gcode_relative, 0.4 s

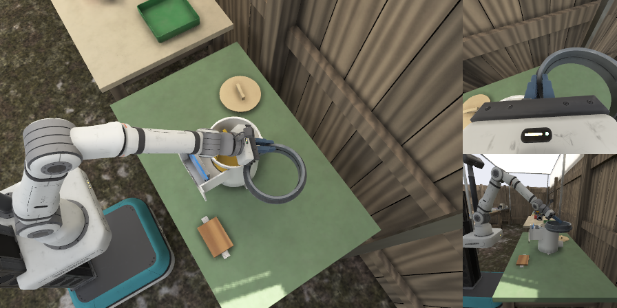R 748 -152 275, 80 -25 -54, -29 -96 0, 10. Camera 448 -445 1237, 18 32 -93, 87 -49 0

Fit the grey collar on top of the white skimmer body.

G91 G1 X-24.7 Y87.8 Z9.7 A0.0 B0.0 C0.0 S0.0
